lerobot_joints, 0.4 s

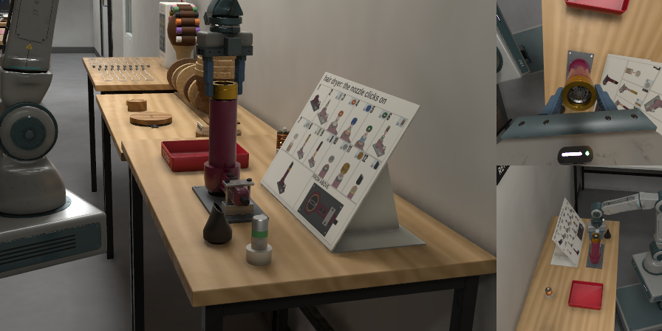R joints 13 4 -8 106 0 70 -102, 441 -141 240, 0 0 -100, 99 -15 0, 59. Torso joints 424. Base. Camera -388 -1275 471, 60 75 -27, 79 -62 3
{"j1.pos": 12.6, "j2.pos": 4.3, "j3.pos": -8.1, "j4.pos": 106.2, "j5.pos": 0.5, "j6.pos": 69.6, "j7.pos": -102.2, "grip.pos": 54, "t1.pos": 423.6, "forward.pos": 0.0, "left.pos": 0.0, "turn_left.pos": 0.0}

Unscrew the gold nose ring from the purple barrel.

{"j1.pos": 14.8, "j2.pos": 4.5, "j3.pos": -5.5, "j4.pos": 106.0, "j5.pos": 0.0, "j6.pos": 70.0, "j7.pos": -153.7, "grip.pos": 47, "t1.pos": 423.6, "forward.pos": -0.1, "left.pos": 0.0, "turn_left.pos": 0.0}
